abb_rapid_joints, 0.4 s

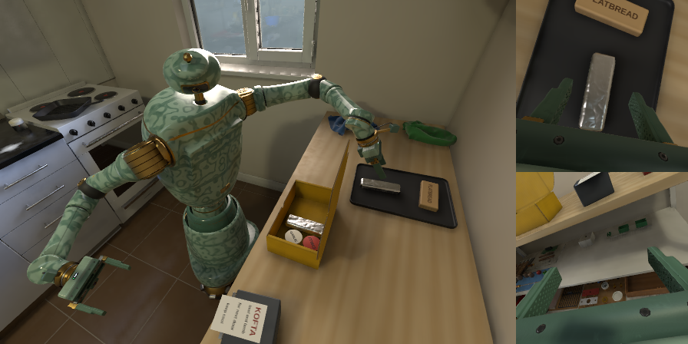R joints -47 19 65 104 -66 86 -107, 219 -516 18, 89 40 -22, 37 -91 -19, 110. L joints 116 44 -103 87 -133 81 40, 695 298 100, 51 13 -85, 26 -97 0, 72. Torso joints 200. Base. Camera 770 -486 670, -50 59 -63, 80 60 -7
T_ROB_R: MoveAbsJ [-47.2,19.3,64.8,104.3,-65.5,85.6,-106.6], vmax, fine, tool0;
T_ROB_R: g_MoveTo 110.0;
T_ROB_L: MoveAbsJ [115.9,44.1,-103.1,86.7,-133.2,80.8,40.1], vmax, fine, tool0;
T_ROB_L: g_MoveTo 72.3;
Set_torso [200.5];
Set_base [0.0,0.0,0.0];

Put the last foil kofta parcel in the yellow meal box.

T_ROB_L: MoveAbsJ [112.8,42.5,-103.0,83.3,-134.4,78.0,41.2], vmax, fine, tool0;
T_ROB_L: g_MoveTo 68.3;
Set_base [0.2,-0.1,0.0];
